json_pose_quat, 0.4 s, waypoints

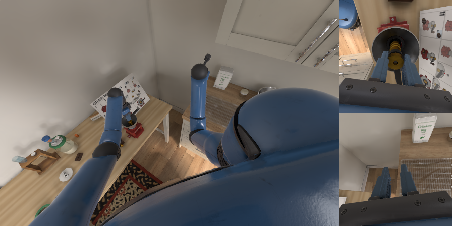R 562 -538 414, 49 -59 -64, -76 -65 0, 23. L 653 -24 204, 0 1 -100, 98 18 0, 30. Base. Camera 111 -63 893, 51 -28 -82, -49 -87 -1
{"right": {"position": [0.562, -0.538, 0.414], "rotation": [0.180, 0.822, -0.380, 0.383], "gripper": 0.023}, "left": {"position": [0.653, -0.024, 0.204], "rotation": [0.002, -0.641, -0.767, -0.003], "gripper": 0.030}, "base": [0.000, 0.000, 0.000]}

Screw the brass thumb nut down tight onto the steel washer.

{"right": {"position": [0.561, -0.539, 0.413]}, "left": {"rotation": [0.002, -0.612, -0.791, -0.003], "gripper": 0.021}}
